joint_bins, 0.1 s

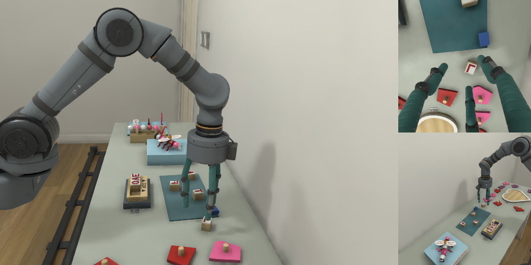R joints 41 -44 35 95 -15 59 37, 565 -82 66, -2 1 -100, 77 63 -1, 71. Torso joints 653. Camera 419 -780 508, 17 93 -32, 99 -16 5

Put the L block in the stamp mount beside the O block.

128 128 128 128 129 127 127 142 128
